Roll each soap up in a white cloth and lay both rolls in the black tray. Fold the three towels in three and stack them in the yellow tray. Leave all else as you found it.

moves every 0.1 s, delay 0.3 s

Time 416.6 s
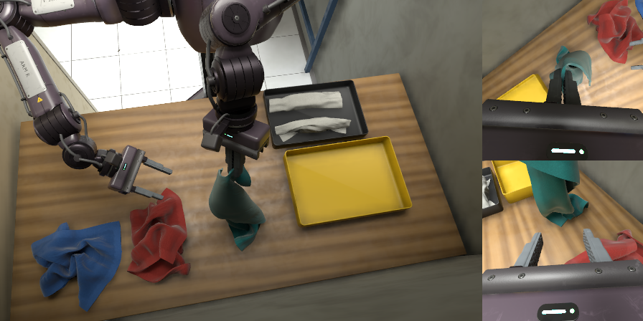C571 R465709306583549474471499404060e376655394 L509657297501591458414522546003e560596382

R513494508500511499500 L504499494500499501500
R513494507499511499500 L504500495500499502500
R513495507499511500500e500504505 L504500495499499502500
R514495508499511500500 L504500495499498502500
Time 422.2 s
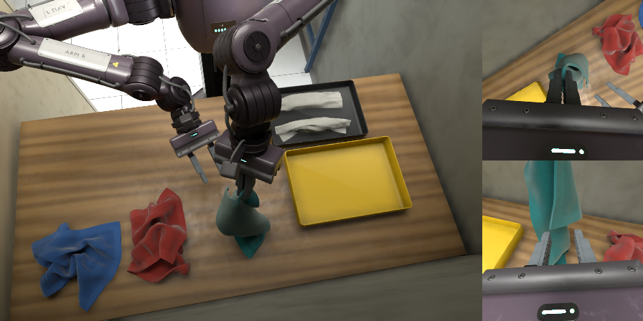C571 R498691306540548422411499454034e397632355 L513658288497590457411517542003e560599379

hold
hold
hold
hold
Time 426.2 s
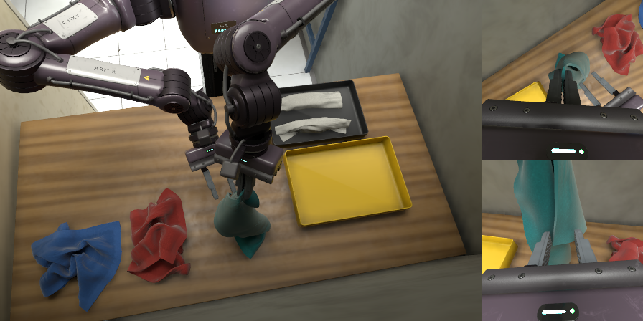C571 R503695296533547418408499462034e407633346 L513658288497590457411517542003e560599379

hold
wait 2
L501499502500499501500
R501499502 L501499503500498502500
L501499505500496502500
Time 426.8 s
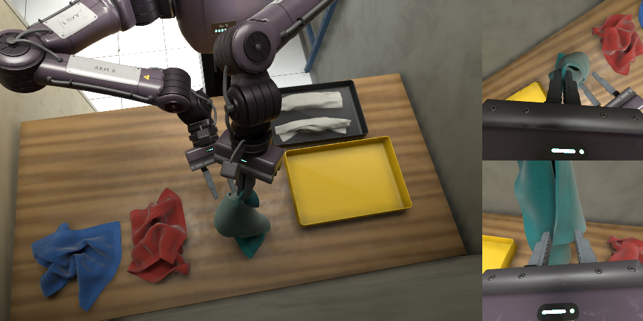C571 R503694296533547418408499462034e407633346 L513658288497590457411517542003e560599379

L502499506500494503500
L502499506500492504500
L502500506500491504500
L501500506500491504500
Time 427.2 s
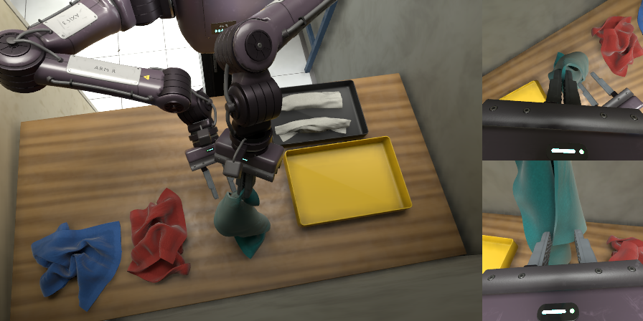C571 R503694296533547418408499462034e407633346 L513657289497590457408514537003e562599379

L501499506500491504500e503499501
L502499507500491505500e503499501
L502499507500491505500
L502499507500492504500
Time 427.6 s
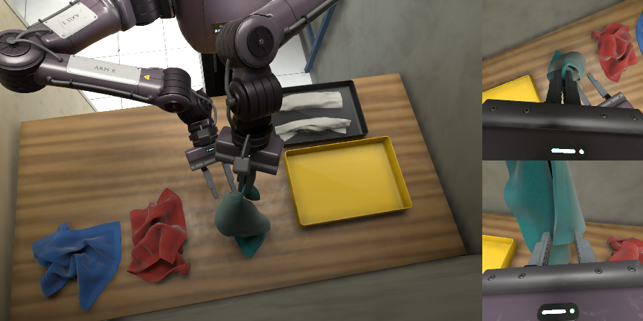C571 R503694296534547418408499462034e407632346 L513658291497590457403508524003e563599379

L502499507500492504500
L501499506500492504500
L501499505500493503500
L501499504500495502500
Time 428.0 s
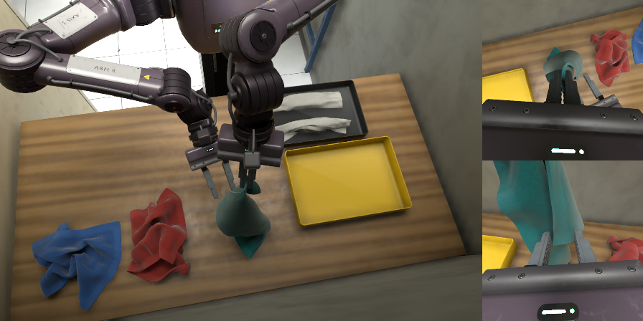C571 R503694296533547418408499462034e407633346 L514657293497590457401502511003e566599379

L501499503500497502500
hold
hold
L501499502
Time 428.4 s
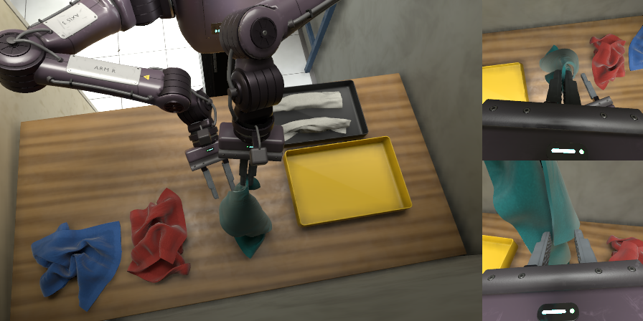C571 R503694296533547418408499462034e407633346 L514657294497590457400498503003e567600379

hold
hold
hold
R502499502500500500466
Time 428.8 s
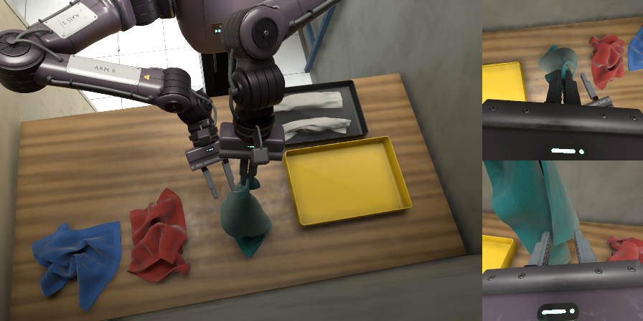C571 R503694296533547418408499462034e407633346 L514658294497590457400498503003e567600379

hold
hold
R501499501
hold
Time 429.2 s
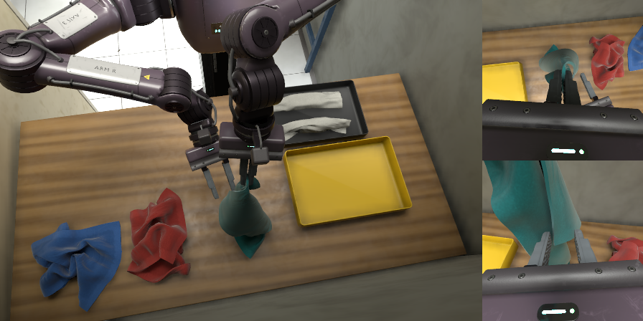C571 R503694296534547418408499462030e407633346 L514657294497590457400498503003e567600379

hold
hold
hold
R502499502
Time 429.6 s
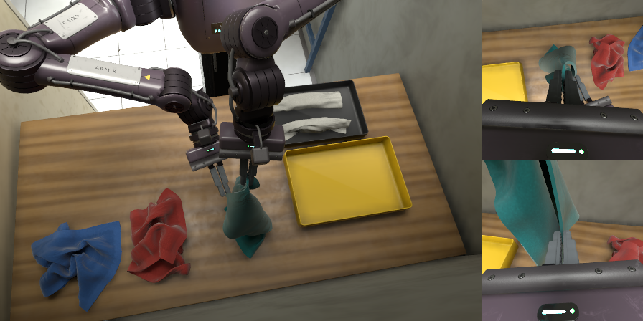C571 R503694296534547418408500462002e407633346 L514657294497590457400498503003e567600379

R503499502
R504500501
R504500501
R504500502
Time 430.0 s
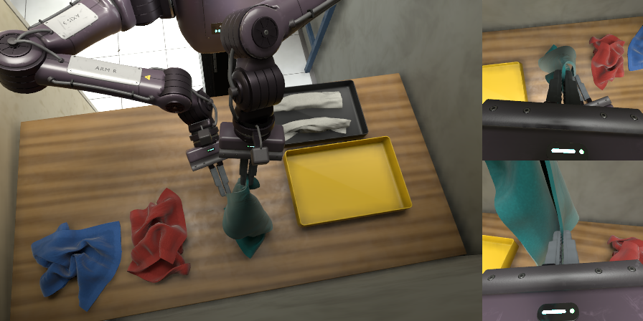C571 R503694296534547418408500462002e407633346 L514657294497590457400498503003e567600379

R504500502
hold
R502499501
hold
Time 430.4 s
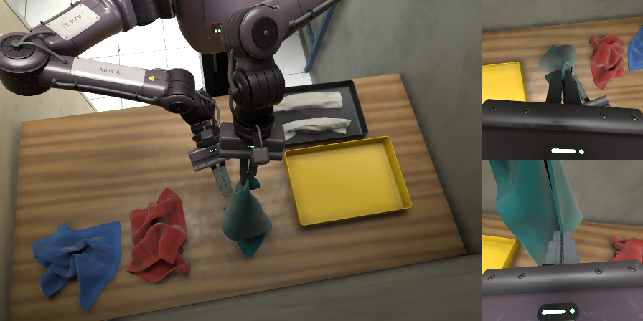C571 R505695296534547418408500462002e410633344 L514657294497590457400498503003e567600379

hold
R501499502
hold
hold
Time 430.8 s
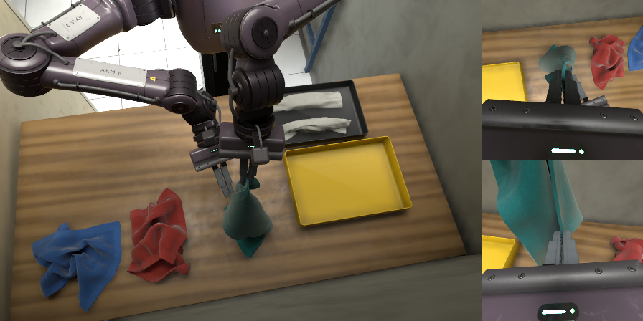C571 R505695296534547418408500462002e410633344 L514657294497590457400498503003e567600379

hold
hold
hold
hold
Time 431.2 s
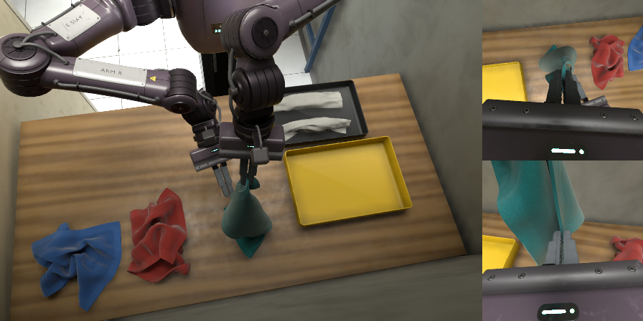C571 R505695296534547418408500462002e410633344 L514657294497590457400498503003e567600379

hold
hold
hold
hold
hold
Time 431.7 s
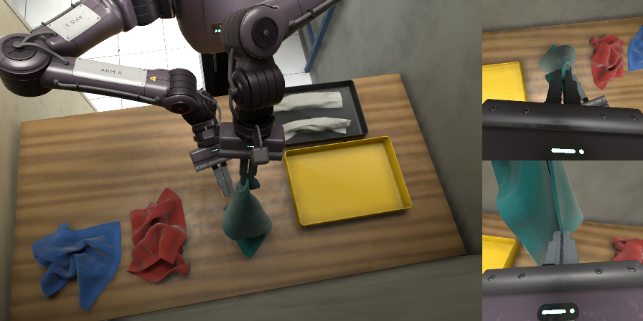C571 R505695296534547418408500462002e410633344 L514657294497590457400498503003e567600379

hold
R500498501500499501500 L502499502500501499500
R499497501500498503500 L503499502500502498500
R497495501500496506500 L504499502500504497500
R495492500501494508500 L505499503500506496500
R494491499501492509500 L506498503500508495500
R493490499501491510500e489493511 L507498503500509494500
R492491499501491511500 L507498504500510494500
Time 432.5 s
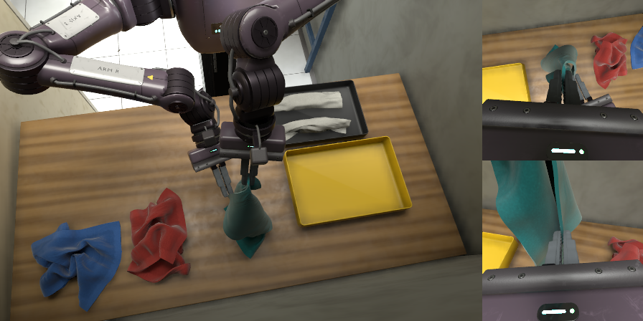C571 R504694296534549420410494458002e407631346 L515657294498590457400502508003e567599380

R492491498500491511500 L507498504500510493500
R493490498500490511500 L507499503500510493500
R492490498501490511500 L507499503500510493500
R492490499501490510500 L508498503500510494500
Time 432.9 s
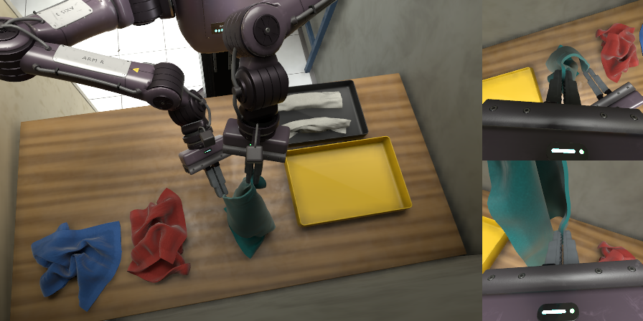C571 R501690295536555425417483447002e403629351 L517657295500590457403509520003e568598381

R493490499500490510500 L508498503501510494500
R494489498500490511500 L507499503501511493500
R495488498500490511500 L507499503500511493500e496496504
R495486498500490512500 L508499503500511493500
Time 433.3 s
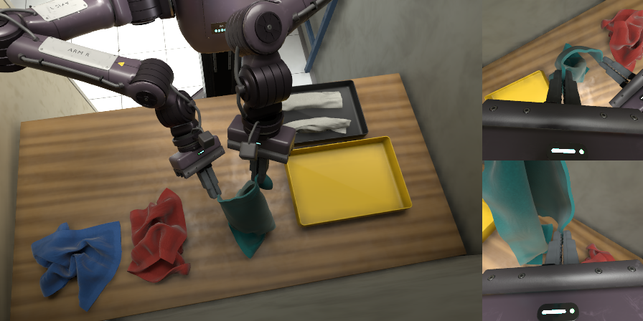C571 R497686294538563432432470433002e398628356 L520657296503590457409520537003e568596383

R497484498500491513500 L508498504501512493500
R498483498500491514500e513481497 L509499504501512493500
R499482498500491514500e514480498 L509499503501512493500
R498482498500491514500e514482498 L509499503501512493500
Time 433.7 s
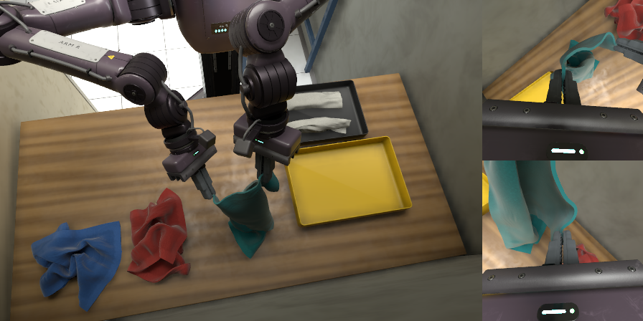C571 R494680292536570439449460424002e399625357 L523656296505590457420529552003e568594385

R498483498501490514500e514483498 L508499504501512493500
R498482498501490513500 L507499504501513493500
R498482498501490513500 L508499504501513493500
R498483498501490513500 L509499503501512493500
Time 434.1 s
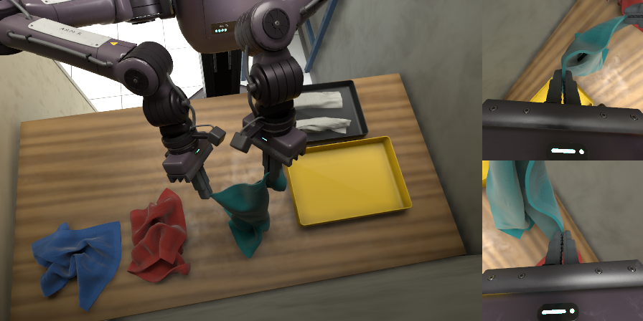C571 R493674291530577443467452418002e403618356 L527656297507590458432535565003e568593387

R499483498501489513500 L509500503501512493500
R499483498502489512500 L508500504501512493500
R498483498502489512500e520480503 L508499504501512493500
R498484498502490511500e520478507 L507499503501511494500
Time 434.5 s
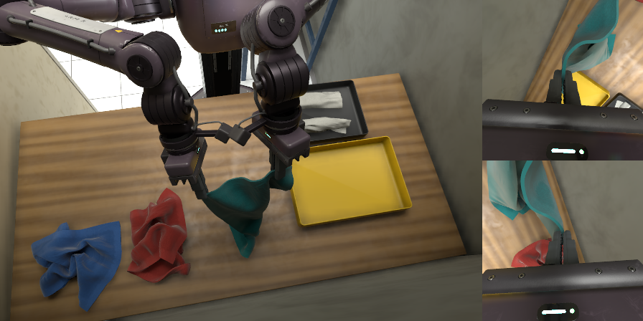C571 R492667289522583449490450414002e410611356 L530656298509590458450541577003e569591389

R498486499501492509500e518483505 L506499503501509495500
R499490500501494507500 L505499503501507496500
R499494500501496504500 L503499502500504497500
L501499501500502499500
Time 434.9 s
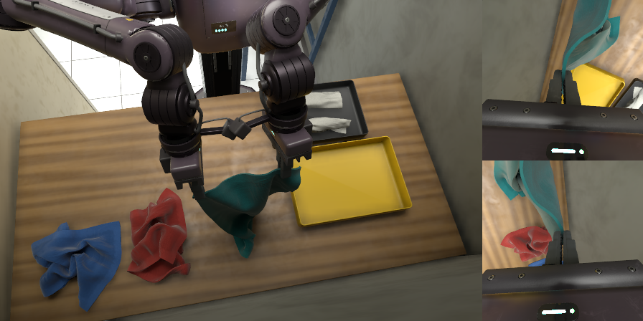C571 R491659288515588455514454413002e417603357 L533657298510590458469543585003e570590391

R500499501
hold
hold
hold
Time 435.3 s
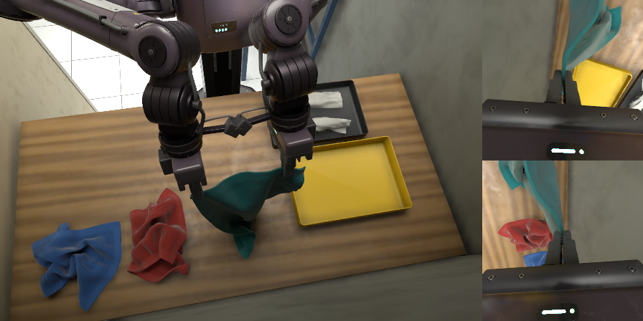C571 R490657287512590458522456413002e421600358 L534656298511590458477544587003e569589392

hold
hold
hold
hold
